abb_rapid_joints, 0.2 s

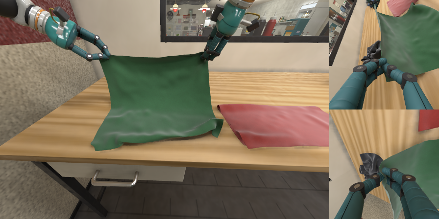R joints 73 47 -48 85 62 -75 -128, 634 -150 995, 49 18 -85, -87 11 -48, 0, tips 0 -7 146, 12 4 147, -12 4 149. L joints 80 62 -80 61 -29 52 141, 637 217 994, 32 -76 -57, -74 18 -65, 0, tips 0 3 146, 12 -2 147, -12 -5 147. Torso joints 486. Base. Head 0 35. Camera 196 0 1060, 82 0 -57, 0 -100 0
T_ROB_R: MoveAbsJ [72.8,46.7,-48.3,85.2,62.0,-74.6,-127.8], vmax, fine, tool0;
T_ROB_R: g_MoveTo 0.0;
T_ROB_R: Set_thumb [0.0,-6.9,146.4];
T_ROB_R: Set_index [11.5,3.5,147.5];
T_ROB_R: Set_middle [-11.5,3.7,148.5];
T_ROB_L: MoveAbsJ [79.9,61.6,-79.5,61.3,-28.5,51.5,140.7], vmax, fine, tool0;
T_ROB_L: g_MoveTo 0.0;
T_ROB_L: Set_thumb [0.0,3.3,145.6];
T_ROB_L: Set_index [11.5,-1.8,146.9];
T_ROB_L: Set_middle [-11.5,-4.7,147.2];
Set_torso [485.9];
Set_base [0.0,0.0,0.0];
Set_head [0.0,34.9];

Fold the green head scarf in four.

T_ROB_R: MoveAbsJ [72.8,46.7,-48.3,85.2,62.0,-74.7,-127.8], vmax, fine, tool0;
T_ROB_R: Set_thumb [0.0,5.6,140.5];
T_ROB_R: Set_index [11.5,-6.7,142.9];
T_ROB_R: Set_middle [-11.5,-7.9,143.3];
T_ROB_L: MoveAbsJ [79.9,61.6,-79.5,61.4,-28.5,51.5,140.8], vmax, fine, tool0;
T_ROB_L: g_MoveTo 0.3;
T_ROB_L: Set_thumb [0.0,-1.1,143.6];
T_ROB_L: Set_index [11.5,1.6,145.5];
T_ROB_L: Set_middle [-11.5,0.2,145.1];
